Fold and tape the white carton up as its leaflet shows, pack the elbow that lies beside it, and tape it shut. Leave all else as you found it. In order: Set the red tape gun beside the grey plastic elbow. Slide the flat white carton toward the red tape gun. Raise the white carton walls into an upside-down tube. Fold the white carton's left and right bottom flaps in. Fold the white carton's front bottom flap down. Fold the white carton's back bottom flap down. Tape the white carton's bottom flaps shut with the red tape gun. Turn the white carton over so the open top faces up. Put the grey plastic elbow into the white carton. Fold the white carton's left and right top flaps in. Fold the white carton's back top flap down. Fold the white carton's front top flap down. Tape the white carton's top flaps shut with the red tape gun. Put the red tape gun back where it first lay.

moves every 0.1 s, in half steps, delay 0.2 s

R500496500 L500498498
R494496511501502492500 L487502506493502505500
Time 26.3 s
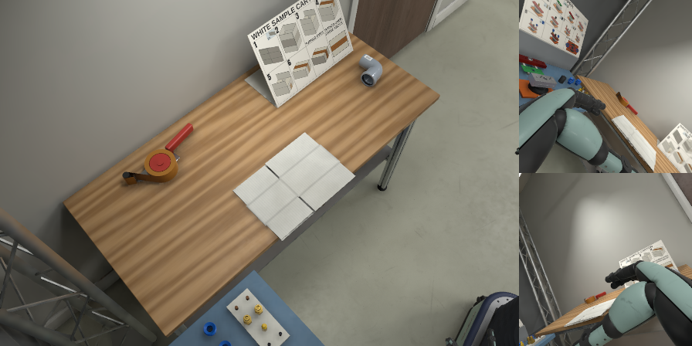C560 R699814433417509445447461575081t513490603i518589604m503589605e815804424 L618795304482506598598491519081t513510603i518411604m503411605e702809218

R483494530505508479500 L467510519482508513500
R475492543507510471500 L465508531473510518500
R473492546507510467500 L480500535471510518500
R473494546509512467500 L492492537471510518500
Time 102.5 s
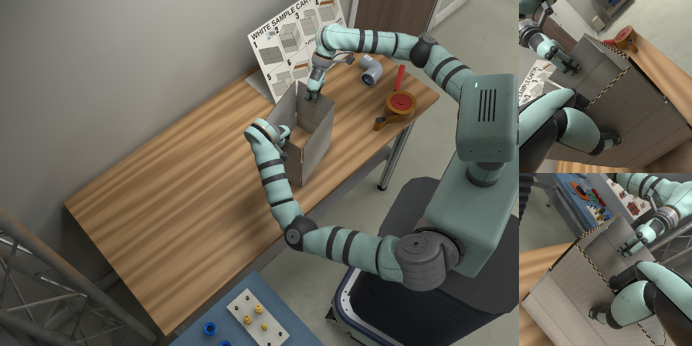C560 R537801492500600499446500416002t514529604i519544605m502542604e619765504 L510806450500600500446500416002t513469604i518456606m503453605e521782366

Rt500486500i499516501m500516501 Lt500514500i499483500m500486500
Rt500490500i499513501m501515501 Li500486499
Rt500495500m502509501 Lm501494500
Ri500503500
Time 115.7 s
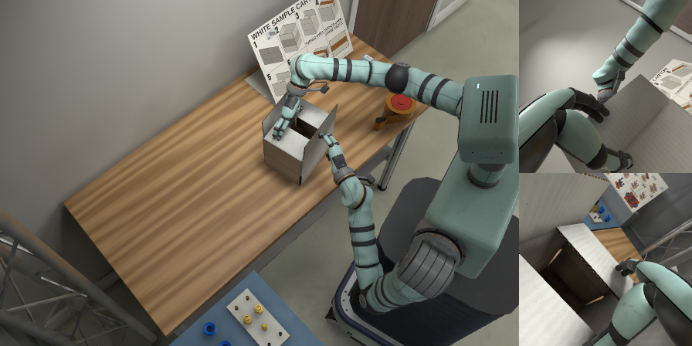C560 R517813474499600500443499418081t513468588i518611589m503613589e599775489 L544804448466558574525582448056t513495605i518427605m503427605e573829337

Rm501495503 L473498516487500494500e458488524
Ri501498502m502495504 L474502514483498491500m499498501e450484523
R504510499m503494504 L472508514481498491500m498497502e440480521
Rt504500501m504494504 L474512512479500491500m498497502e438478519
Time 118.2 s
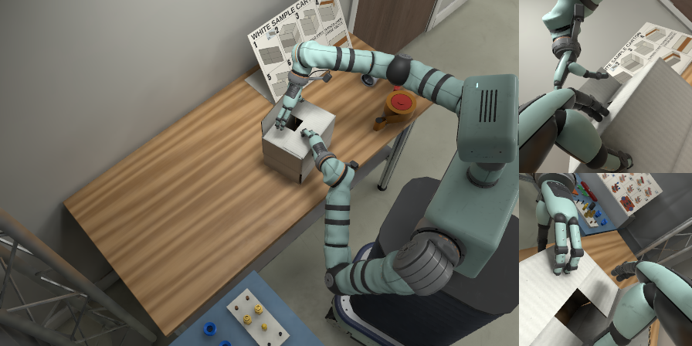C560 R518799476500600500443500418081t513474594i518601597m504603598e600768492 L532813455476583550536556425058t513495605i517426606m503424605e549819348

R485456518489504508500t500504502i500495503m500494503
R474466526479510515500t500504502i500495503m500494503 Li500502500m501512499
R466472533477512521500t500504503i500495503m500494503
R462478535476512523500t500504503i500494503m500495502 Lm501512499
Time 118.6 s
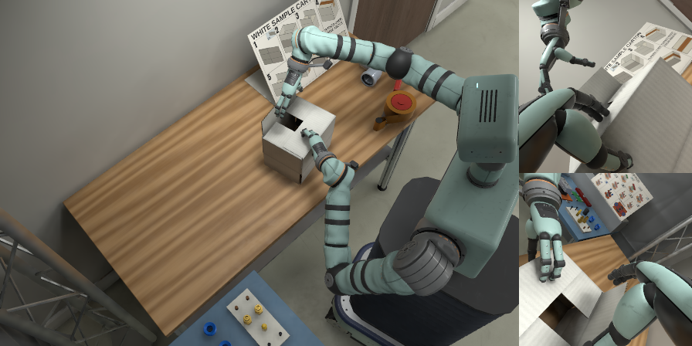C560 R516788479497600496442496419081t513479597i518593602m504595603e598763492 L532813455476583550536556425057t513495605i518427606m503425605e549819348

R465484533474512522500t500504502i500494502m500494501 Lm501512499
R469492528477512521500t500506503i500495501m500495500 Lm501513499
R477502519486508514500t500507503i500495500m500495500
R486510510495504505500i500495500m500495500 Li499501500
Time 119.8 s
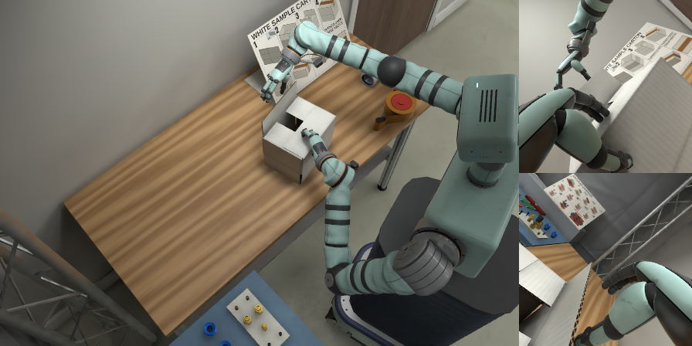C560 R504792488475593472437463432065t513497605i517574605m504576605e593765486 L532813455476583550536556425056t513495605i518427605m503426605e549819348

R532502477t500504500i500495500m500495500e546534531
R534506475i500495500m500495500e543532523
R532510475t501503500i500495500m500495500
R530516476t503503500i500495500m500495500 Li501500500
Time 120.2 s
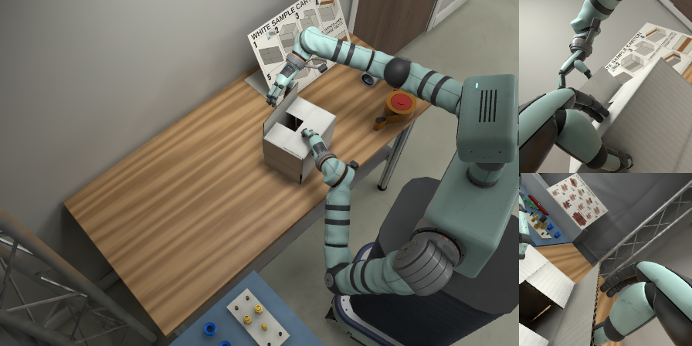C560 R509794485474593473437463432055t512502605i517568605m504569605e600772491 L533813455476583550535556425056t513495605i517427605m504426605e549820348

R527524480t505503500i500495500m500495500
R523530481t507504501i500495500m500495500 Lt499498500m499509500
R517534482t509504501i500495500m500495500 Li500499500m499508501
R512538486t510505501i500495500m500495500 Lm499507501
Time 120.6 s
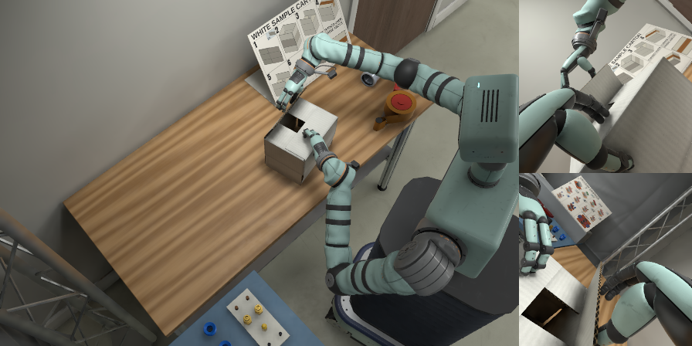C560 R516797481474593474437463431043t504507604i517561605m504563605e608778495 L533813455476583551535556425056t514497604i517427605m504430604e549819348

R508538489t510505501i500495500m500495500 Lt499497500m499507501
R503534492t509505501i500495500m500495500 Lt499497500m499507501
R501530494t508506501i500494500m500495500 Lm499507501
R501526496t506505501i500494500m500495500 Lt499499500m499507501
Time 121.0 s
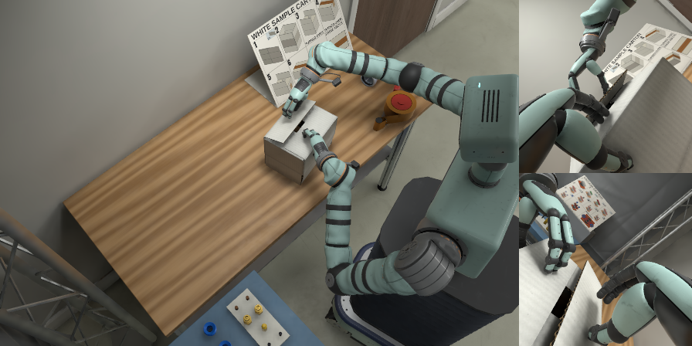C560 R519803479474593474437463431032t505512604i517555605m504557605e612783495 L533813455476583551535556425056t513496604i518426605m504429605e549819348

R500522498t505504501i500494500m500495500 Lt500501500
R497520495t505503501i500494500m500495500
Rt505503501i500494500m500494500
Rt505502501i500495499m500494499 Lm501508500
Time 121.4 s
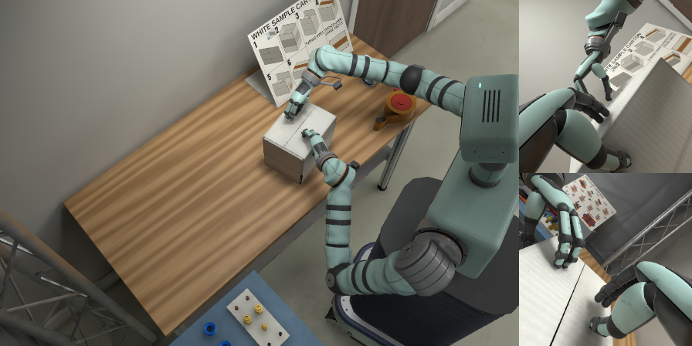C560 R520806479474593474437463431016t507521603i517548606m504551606e613784494 L533813455475583550535556425055t512494604i518426605m503426606e549819348

Rt504501501m500494499 Lm501509499
Rt504501502
hold
Rt503500502 Li500501500
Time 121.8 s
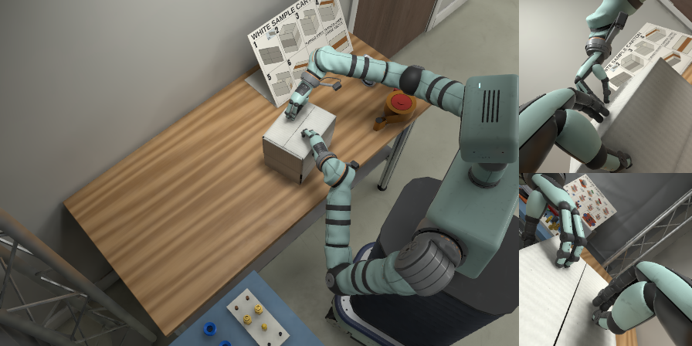C560 R519807478475593473437463432002t509529603i517542605m504544605e613785494 L533813455475583550535556425056t512495604i518426605m503425606e549819348

Rt502501501 L498498498500500498500
Rt502502501 L503478496512500504500
Rt502502501 L512458490521500509500
Rt501501501 L528454478523500510500
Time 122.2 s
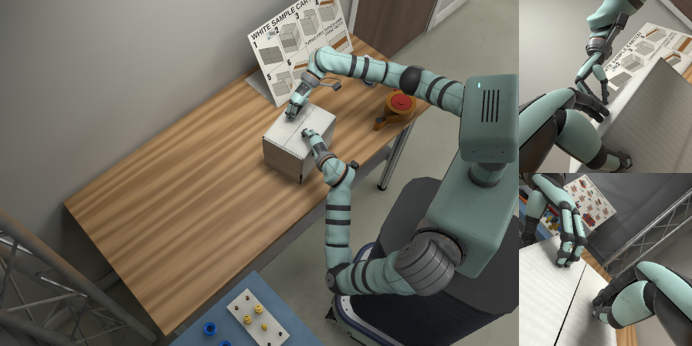C560 R519807478474593473437463432000t511533603i517542605m504542605e613785494 L533813455475583551535557426055t512495604i518426605m503427606e549819347

Ri500499500m499500500 L526458476520500501500t500504500i500496500m500497500
Rt502509497i499491497m500495498 L506466487508498485500t500508500i500492500m500487500
Rt504521489i498482492m500491495 L488472500498496471500m500486500e488490524
Rt506529482i498476487m501487493 L481476503495496465500m500490500e471482528
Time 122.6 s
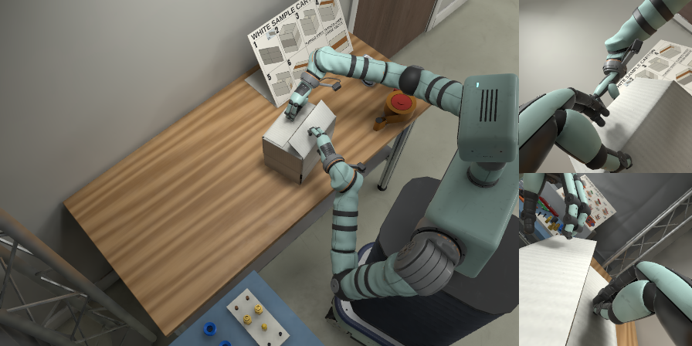C560 R519808478474593473437463432000t511536604i518544606m504543605e613785494 L537804452471572563533569435053t512496604i518426605m503434605e553822344

L481476503495496465500e462476522
Rt506525485i498482489 L484474501495496465500e460472522
Rt506524485 L484472501497496465500e466474521
L484474501497496465500e478480525
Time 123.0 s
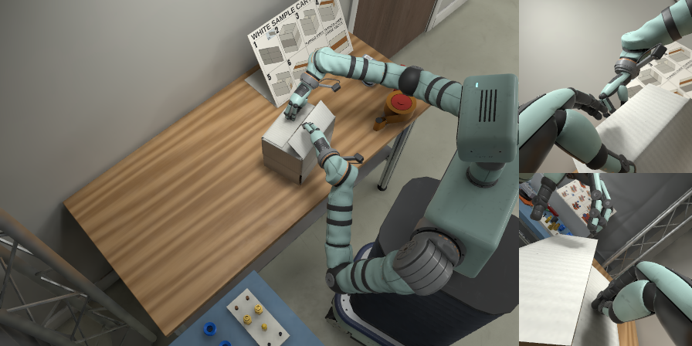C560 R519808478474593473437462432000t511541602i517537604m503542604e613786494 L534799453488578561550558435071t512503604i518419605m503420605e548819349

L484476501495496465500e482480526
L484476501495496467500e471472520
L484476501495496467500e467470515
L484476501495496465500e475474518
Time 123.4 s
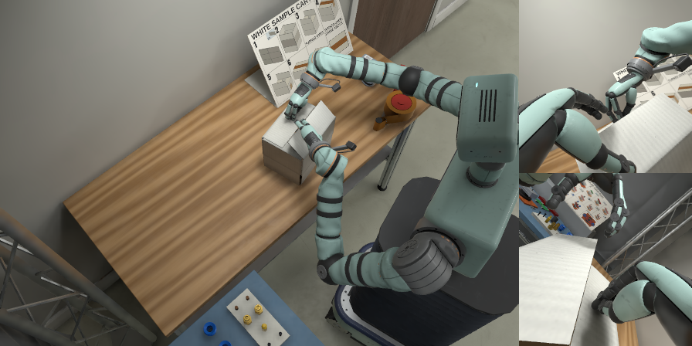C560 R519808478474593473437462432000t511541602i517537603m504542605e613786494 L531794454508581559566540436071t512503604i518419605m503419605e543814354

L484476501495496465500
L484476501497496465500
L477484507498496473500
L466504513498498488500
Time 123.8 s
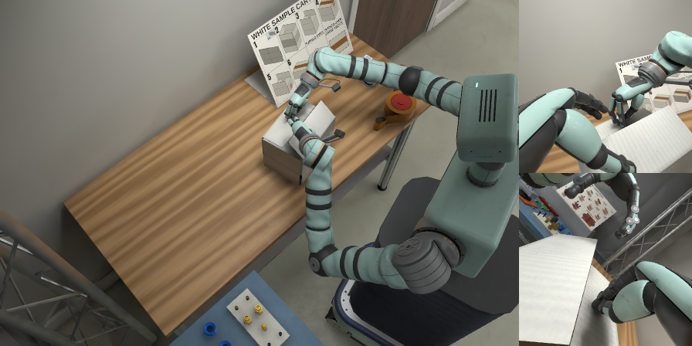C560 R519808478474593473437462432000t511541602i517537603m504542605e614786494 L528789454528578556575519437071t512503604i518419605m503419605e537808358

L457516518
L455520519
L463528515
L483544505
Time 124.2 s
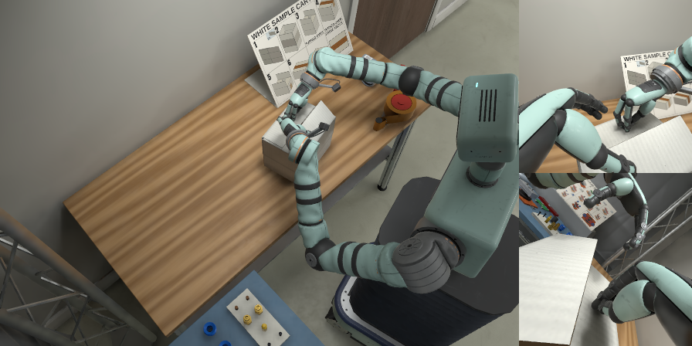C560 R519808478474593473437462432000t511541602i517537603m504542605e614786494 L521789457537574556578508438071t512503604i518419605m503419605e535805361

L496556499
L500558498
L502550498
L502534498
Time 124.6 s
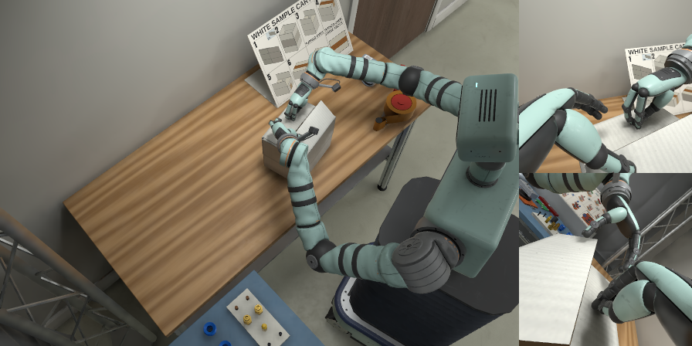C560 R519808478474593473437462432000t511541602i517537603m504542605e614786494 L515799459537575556578508438071t512503604i518419605m503419605e536807359

L500522498500500500500t498499500e500504490
L500518498
L502514500t496499500
L502512500t494500500
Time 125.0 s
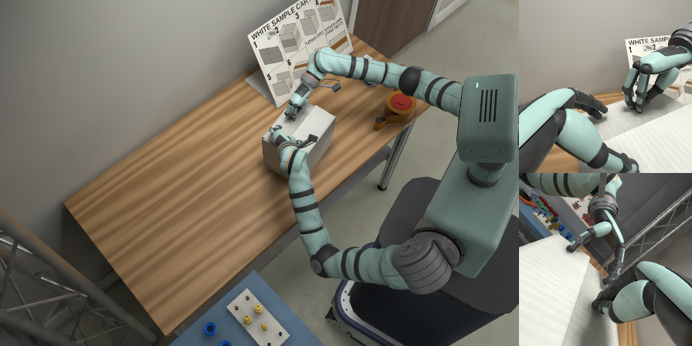C560 R519808478474593473437462432000t511541602i517537603m504542605e614786494 L516807459537574556578508438071t516503605i518419605m503419605e538810357

Lt493500500
Lm498500501
Lt492500500
R505490509 Lt491500499m497500501
R516466525 Lt490500499
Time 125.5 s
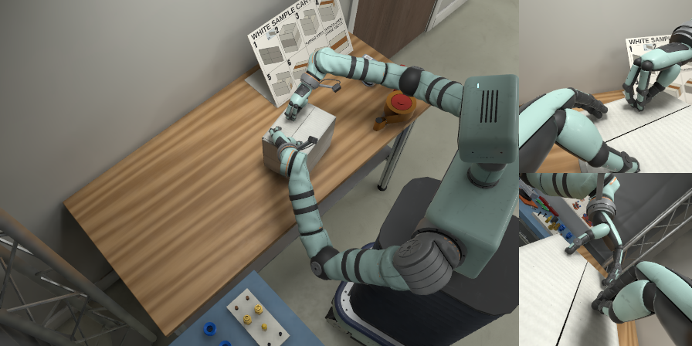C560 R519808478474593473437462432000t511541602i517537603m504542605e613786494 L516808459537574556578509438071t517502605i518419605m505419605e538810356

R526446539i498483490 Lt489500499
R536444542 Lt489500499m496500501
R544454541498504498500 Lt488500499
R552468541497516493500
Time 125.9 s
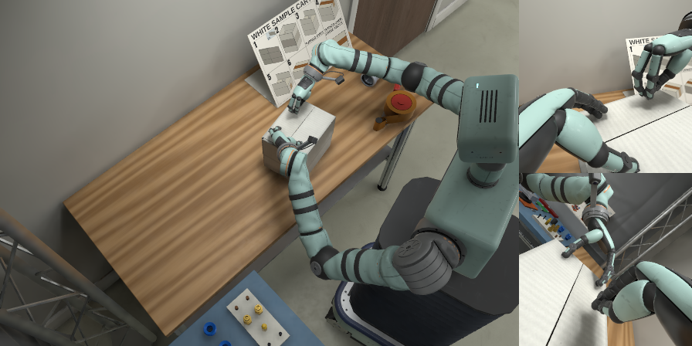C560 R522802483474593473437463432000t511541602i517537603m504542605e616782497 L515808459536574557578509438071t516502605i518419605m505419605e538810356

R558480541496526489500 Lt488501498
R564488542494528487500 Lt487501498m497501501
R568492543494528487500
R568494543494528487500
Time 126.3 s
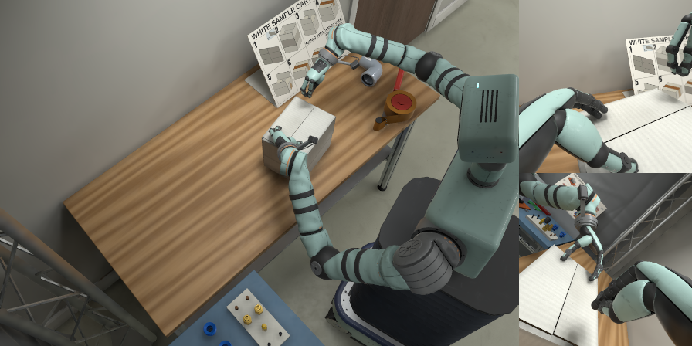C560 R534795492475593474428465440000t511541602i517537604m504542605e628779503 L516807459536574557578509438071t515502605i518419605m504418605e538810356

R568494543496526487500 Lt487501499
R568494543496526487500 Lt486501499
R570496543494528487500e578466506
R570500541494528489500 Lt486501498m498501501
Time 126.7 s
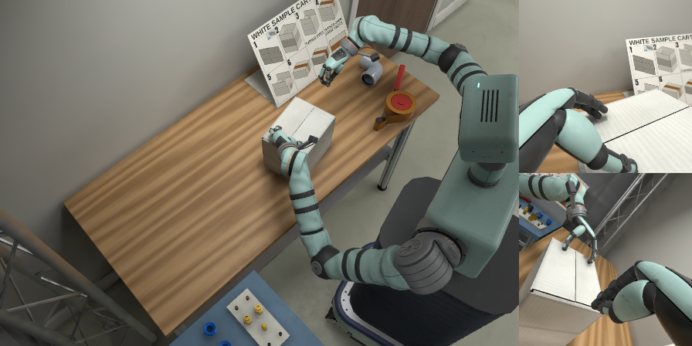C560 R550793502479595476414470459000t511541602i517537604m504542605e646776508 L516807459536574557578509438071t514502604i518419605m503418605e538810356

R573510540496526489500t506521487i498486492m501491495
R577520540496524487500t503502498i500505501m500505500 Lt486501497
R581530539496524489500t502476503i501525503m500519501 Lt485501497
R581538539498524490500t502468503i501534502m499528501
